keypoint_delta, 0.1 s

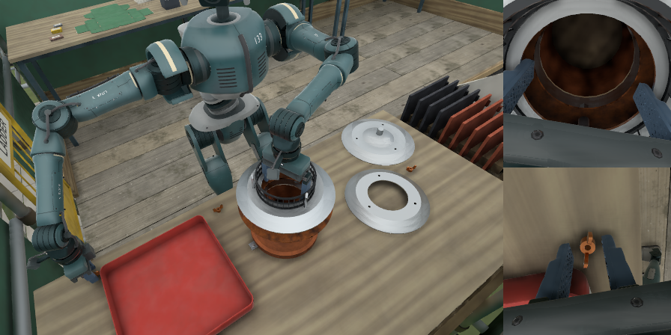R -523 806 356, 0 100 0, -54 0 84, 32. L 49 617 501, 0 100 -1, -79 0 61, 107. Base. Camera 829, -5 73 68, 100 7 0

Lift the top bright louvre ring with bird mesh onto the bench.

R505467501 L500470500496500503504500497
